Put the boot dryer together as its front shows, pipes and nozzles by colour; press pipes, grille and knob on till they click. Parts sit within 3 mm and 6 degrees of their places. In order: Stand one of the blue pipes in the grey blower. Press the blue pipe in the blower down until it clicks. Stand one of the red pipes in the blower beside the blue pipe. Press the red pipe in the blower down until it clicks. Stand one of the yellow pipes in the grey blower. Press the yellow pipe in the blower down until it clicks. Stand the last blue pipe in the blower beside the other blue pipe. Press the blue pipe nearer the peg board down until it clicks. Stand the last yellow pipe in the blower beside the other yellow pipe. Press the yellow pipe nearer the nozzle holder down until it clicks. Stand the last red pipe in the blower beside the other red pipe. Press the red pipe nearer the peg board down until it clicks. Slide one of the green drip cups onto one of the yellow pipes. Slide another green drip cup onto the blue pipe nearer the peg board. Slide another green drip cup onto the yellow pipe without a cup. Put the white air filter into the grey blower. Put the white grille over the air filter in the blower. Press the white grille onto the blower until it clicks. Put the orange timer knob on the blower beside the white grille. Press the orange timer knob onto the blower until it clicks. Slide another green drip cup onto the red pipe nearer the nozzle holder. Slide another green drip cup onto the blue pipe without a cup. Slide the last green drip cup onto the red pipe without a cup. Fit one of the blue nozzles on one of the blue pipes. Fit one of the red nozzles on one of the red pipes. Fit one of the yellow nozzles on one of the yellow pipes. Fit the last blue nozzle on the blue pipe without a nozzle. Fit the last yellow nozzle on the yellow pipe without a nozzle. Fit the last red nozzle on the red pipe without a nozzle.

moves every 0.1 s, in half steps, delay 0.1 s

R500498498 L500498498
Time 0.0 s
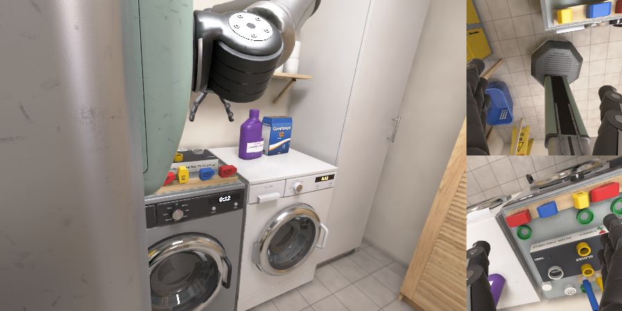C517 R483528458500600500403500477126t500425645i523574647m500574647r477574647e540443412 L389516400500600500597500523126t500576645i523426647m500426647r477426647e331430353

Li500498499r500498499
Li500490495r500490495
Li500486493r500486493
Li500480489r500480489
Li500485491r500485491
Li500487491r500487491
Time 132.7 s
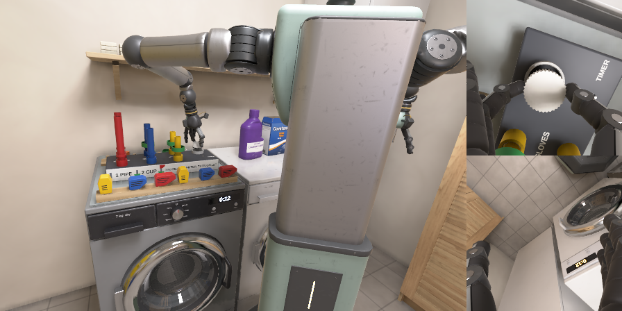C517 R660548462500600499401500516126t500425645i523574647m500574647r477574647e705447412 L460569526519597516564500423043t500532645i523415642m500471646r477422645e423477447

hold
hold
L499504498497498499500
L500510500496496500500
L502512499498496501500
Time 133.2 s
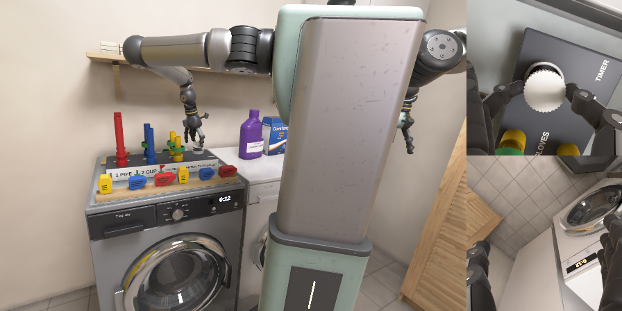C517 R660548462500600500401500516126t500425645i523574647m500574647r477574647e705447412 L460569525519597516564500424043t500532645i523415642m500471646r477422645e423477448

L502510499
L503508498
L504506500
L502508499
L499512498
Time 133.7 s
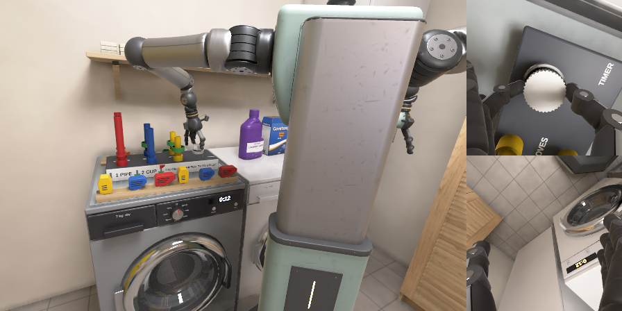C517 R660548462500600500401500516126t500425645i523574647m500574647r477574647e705447412 L461572526518597515566499425043t500532645i523414642m500471646r477422645e423478449

L499512498
L501510497
L501506497
hold
hold
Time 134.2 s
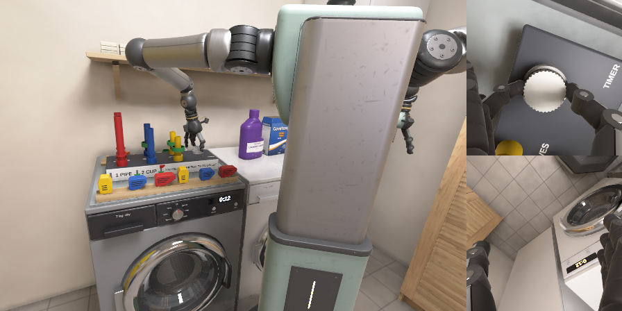C517 R660548462500600500401500516126t500425645i523574647m500574647r477574647e705447412 L461575526518597515566499425043t500532645i523414642m500471646r477422645e423478450

hold
Lt500492498m500512497
L501500497499498498500t500497499i500499500m500504499
Lt500501500m500499500
hold
L499500498500502500500t500501500m500499500
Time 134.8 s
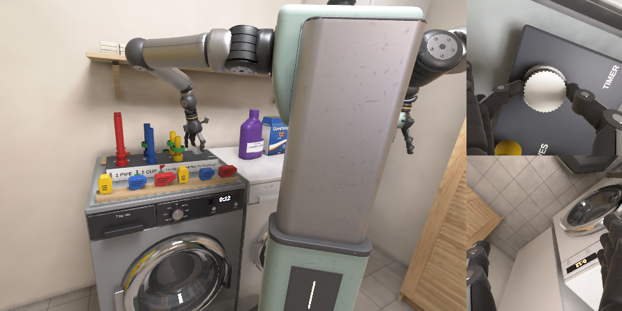C517 R660548462500600499401500516126t500425645i523574647m500574647r477574647e705447412 L461575526519597515566499425046t500534645i523414642m500470646r477422645e423479450

Lm500499500
Lt500503500i500499500m500496500r500498499
L501498497t500507500i500494496m500492501r500491495
L501496497t500510500i500490493m500487501r500484491
L501488497t500510500i500494496m500489500r500484490
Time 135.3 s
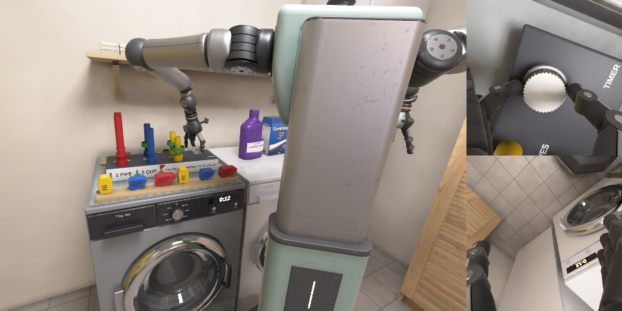C517 R660548462500600499401500516126t500425645i523574647m500574647r477574647e705447412 L461575526519597515566499425056t500538645i523411640m500464646r477417642e423479450

L501472497501502502500i500490492m500493500r500489493
L502456495502508503500i500492494r500492494
L502448487506526510500i500492494m500499500r500494496
L502450483511544519500r500494496
L498464485514552524500
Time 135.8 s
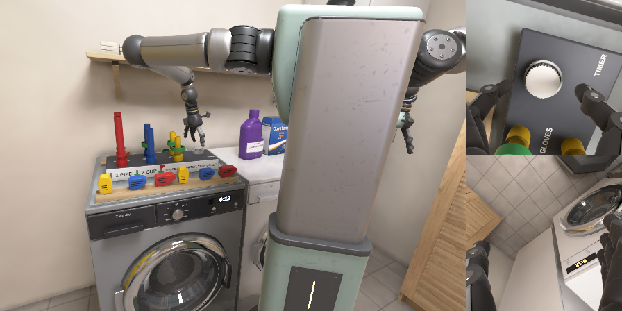C517 R660548462500600499401500516126t500425645i523574647m500574647r477574647e705447412 L461566524515597516555506416072t500546645i523400631m500456647r477400631e423477447

L492480493514554524500i500498498
L484498509512554525500r500499499
L476514523512552525500r500498498
L466528542509552525500
L458538560505550525500
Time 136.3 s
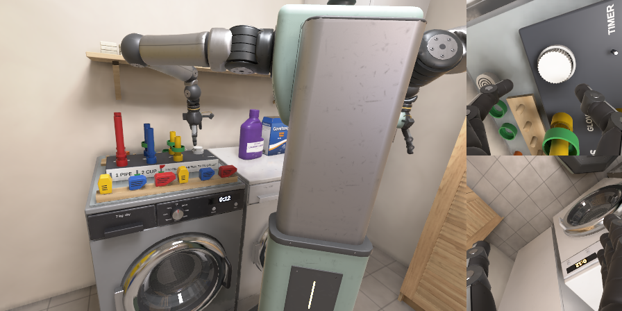C517 R660548462500600500401500516126t500425645i523574647m500574647r477574647e705447412 L456564527502597524504524403073t500546645i523398629m500456647r477399631e422476446

L453538572499544523500e523514565
L452536578494538522500e531514575
L450532583490534519500e541514585
L452530582489530518500e552514597
L454528581486528515500r500497497
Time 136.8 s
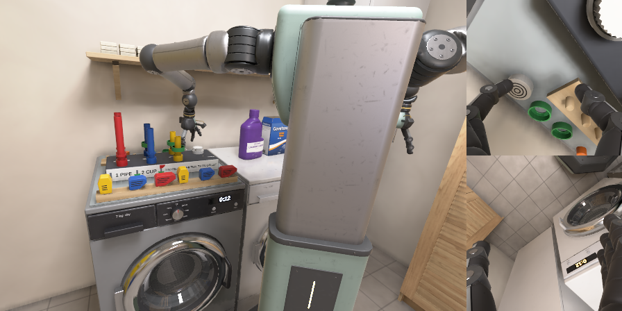C517 R660548462500600499401500516126t500425645i523574647m500574647r477574647e705447412 L443575548492598520464516408073t500546645i523398629m500456647r477399631e429480463

L455528578485526513500
L462530567485522511500e593516599
L469532554489516509500e600516593
L479516537494510506500
L490502515
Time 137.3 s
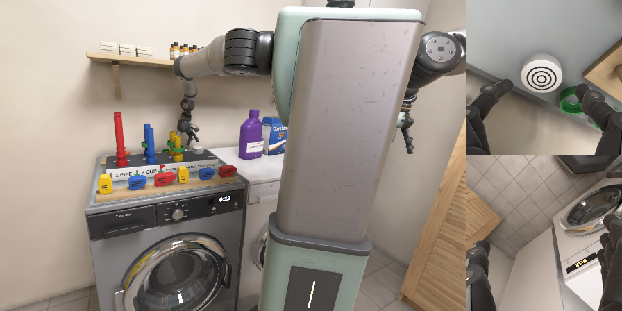C517 R660548463500600499401500516126t500425645i523574647m500574647r477574647e705448412 L433584567487599509445501416073t500546645i523398629m500456647r477399631e451484490

hold
L499498494501500502500
L500498496
Lt500499500r500498498
L502510499t500496500m500504500
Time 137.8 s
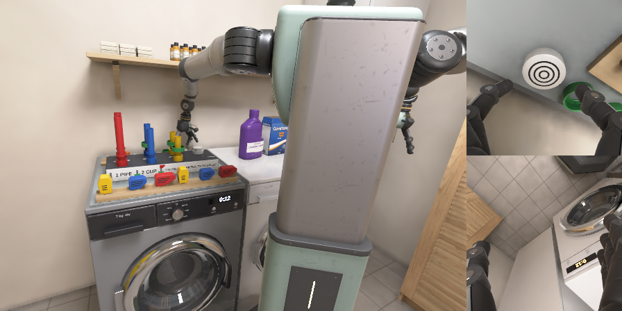C517 R660548462500600500401500516126t500425645i523574647m500574647r477574647e705448412 L432584567486599509444500417073t500546645i523398629m500456647r477399631e456485493

L501528497t500495500m500505500
L501536497t500495500m500505500
L500532496t500495500m500505500
L501524497t500495500m500505500
L500516496t500495500m500505500
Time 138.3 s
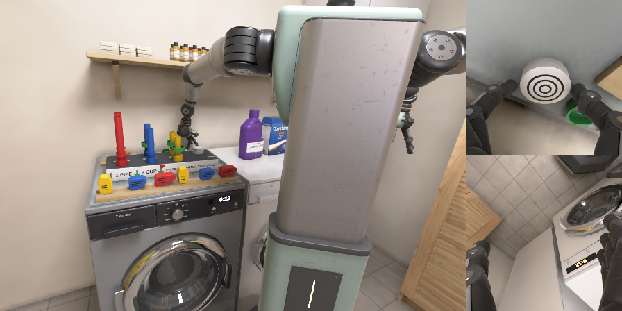C517 R660548462500600499401500516126t500425645i523574647m500574647r477574647e705448412 L432592568485599509444499417061t500540645i523398629m500462647r477400632e460490495

Lt500495500m500505500
L502502495t500500501m500505500
Lt500496500i500501501m500509499r500498498
Lt500487498i500504504m500521496r500501500
L500498496t500478495i500506505m500532491r500504503
L499494494t500478494i500506505m500533489r500505504
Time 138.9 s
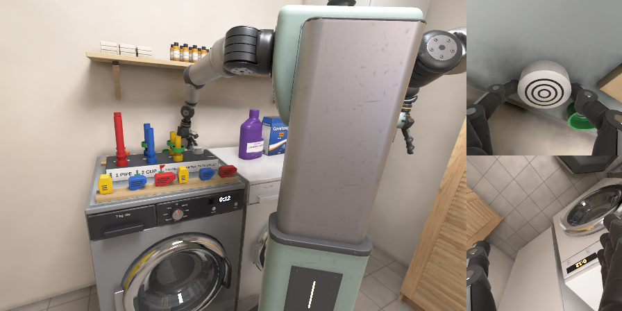C517 R660548462500600500401500516126t500425645i523574647m500574647r477574647e705448412 L432593568486598510444500417054t500537645i523398630m500465646r477401633e461492495

L502484495t500477494i500506505m500535489r500504503
L502472496i500506505r500503502
L507470484503506501500i500507505r500502501
L515472469506514499500r500501500
L523472455508522498500e415476431
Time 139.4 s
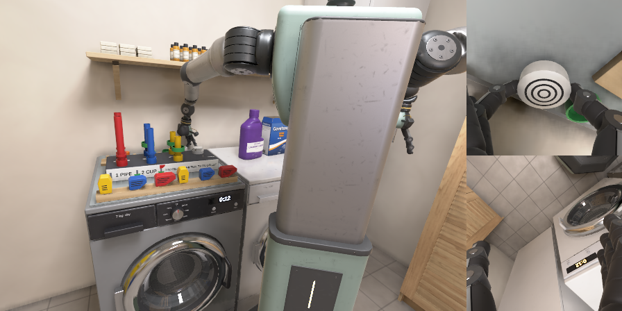C517 R660548462500600499401500516126t500425645i523574647m500574647r477574647e705448412 L432589567485598510443500418052t500536645i523408638m500466646r477412641e455488492

L529474442510532497500i500504502r500497498e413488411
L532476431513538495500i500505503
L535466427514540492500
L536452425512540489500i500505503
L538442428511540487500
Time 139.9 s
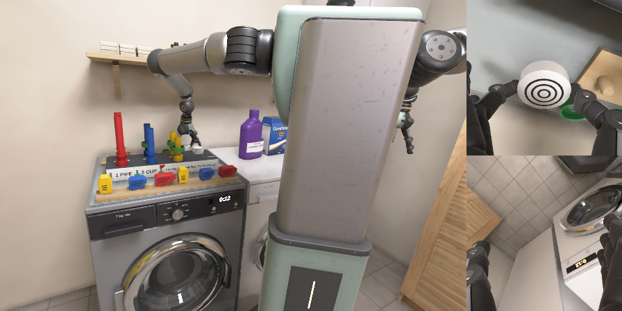C517 R660548462500600499401500516126t500425645i523574647m500574647r477574647e705448412 L440581552493597524421510439052t500536645i523415642m500466646r477414642e432482467

L536440429508540491500
L542444432502546496500
L549456436498550504500
L554476444493548511500
L552494454488546519500
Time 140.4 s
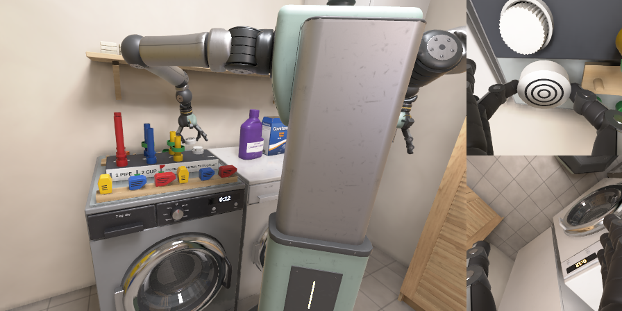C517 R660548462500600500401500516126t500425645i523574647m500574647r477574647e705448412 L450567533508595529404515476052t500536645i523418644m500466646r477414642e422477445

L546506467486540520500
L536514478488528516500
L522510485492516509500
hold
hold
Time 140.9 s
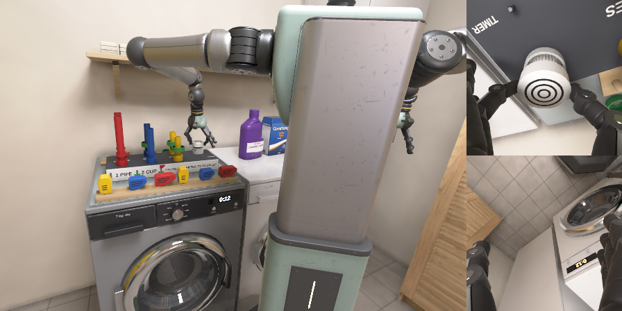C517 R660548463500600499401500516126t500425645i523574647m500574647r477574647e705448412 L461568525501598518400500506052t500536645i523418644m500466646r477414642e424477451

L501498497500500500500
hold
L500502500501500502500
L499504503
L498506501
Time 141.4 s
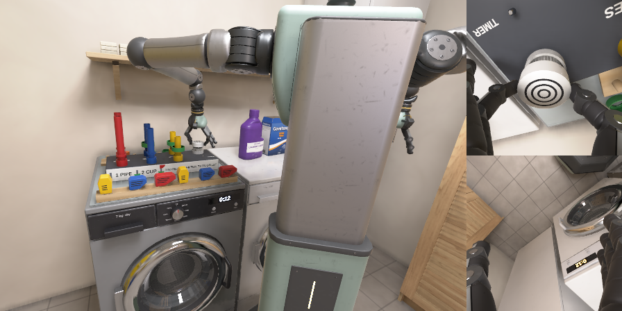C517 R660548462500600500401500516126t500425645i523574647m500574647r477574647e705448412 L461569525501598517400500507052t500536645i523418644m500466646r477414642e424478452

L499510498
L498516497
L500520496
L501516497
L502510499
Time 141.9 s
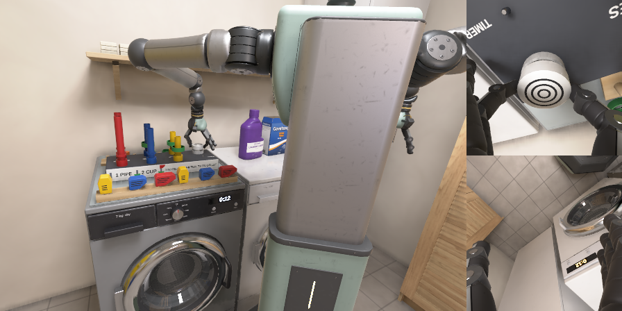C517 R660548462500600499401500516126t500425645i523574647m500574647r477574647e705448412 L460573525501598517400499507052t500536645i523418644m500466646r477414642e424478453

hold
hold
L501498497502498499500t500481495m500530491
Lt500492499m500513498r500499499
Lt500501500m500500501r500499500
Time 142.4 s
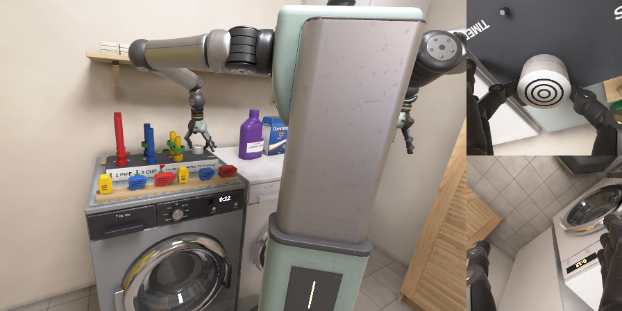C517 R660548462500600499401500516126t500425645i523574647m500574647r477574647e705448412 L460574525501598518400500506052t500536645i523418644m500466646r477414642e425479453

L501498497501502502500m500499500
hold
Lt500501500m500500499
Lt500502500i500499499m500499500
Lt500506500i500494497m500494500r500496498
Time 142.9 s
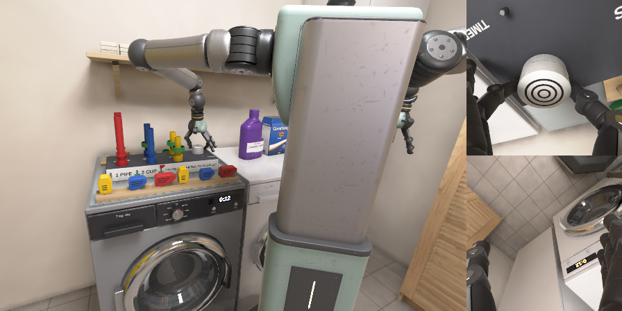C517 R660548462500600499401500516126t500425645i523574647m500574647r477574647e705448412 L461574525500598518400499507057t500538645i523418644m500463646r477413641e424479453

L501496497t500507500i500488492m500493500r500490493
L499492498t500505500i500489492m500496500
L499486498496500500500t500502500i500493495r500495496
L501482497493500499500i500494495r500496497
L503478498493500499500i500488490r500496497
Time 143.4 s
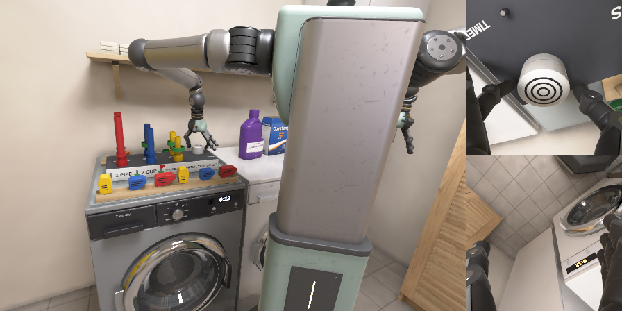C517 R660548462500600500401500516126t500425645i523574647m500574647r477574647e705448412 L460572525500599516400499507068t500544645i523408638m500458646r477406636e425478454

L502476499493500499500i500490492
L502484499i500491492r500496496
L501494497i500496496r500496496
Li500498498
L499498498r500498498
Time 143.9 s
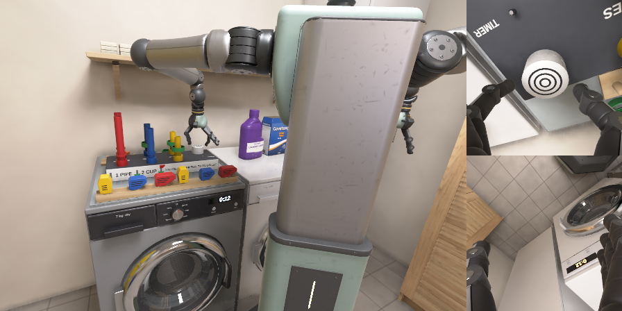C517 R660548462500600499401500516126t500425645i523574647m500574647r477574647e705448412 L461569525501599512400500507068t500544645i523399630m500458647r477403634e425478455

hold
hold
Lt500497500m500504500r500493494
L501496497t500493500m500507500
Lt500490500m500510500
Lt500488500m500511500
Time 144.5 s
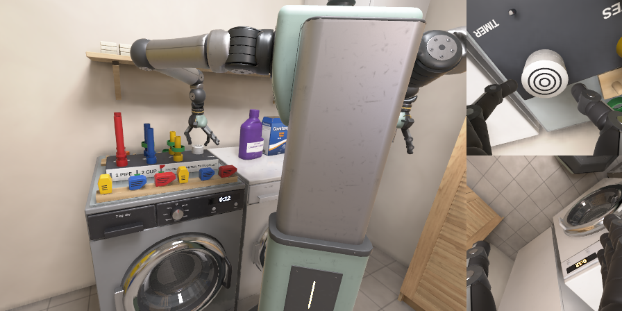C517 R660548462500600499401500516126t500425645i523574647m500574647r477574647e705448412 L461568525501599512400500507060t500540645i523398629m500462647r477400632e425478455

Lt500488500m500512500
L500500500t500488500m500512500
Lt500488500m500512500
L501500497t500488500m500512500
Lt500487500m500511500
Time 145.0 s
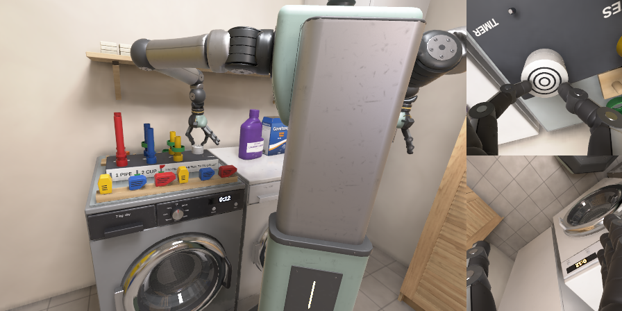C517 R660548462500600499401500516126t500425645i523574647m500574647r477574647e705448412 L461569525501599512400500507027t500524645i523398629m500479647r477399631e425478455

Lt500495498i500501501m500506498r500499499
Lt500496497i500503502m500504497r500501500
L503502498t500491497i500504503m500509497r500501501
Lt500492498i500504503m500509498
L501500497t500502501i500497498m500496502r500496496
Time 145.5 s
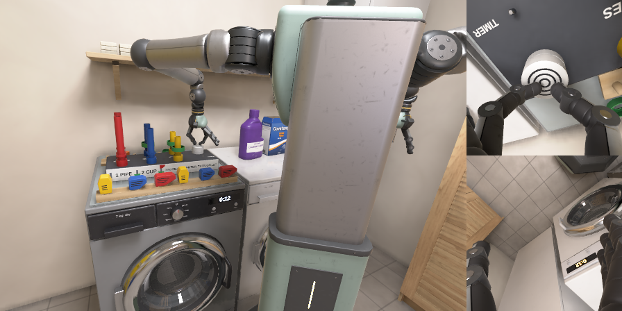C517 R660548462500600499401500516126t500425645i523574647m500574647r477574647e705448412 L461569525501599512400500507006t500515643i523401632m500492644r477402633e425478455

L499504498t500501502m500496503
L499508498t500499500m500502500
L500518496t500484493i500502502m500527485r500499499
L500528496t500471482i500506505m500543466r500502501
L502534495t500471481i500508506m500538467r500504504
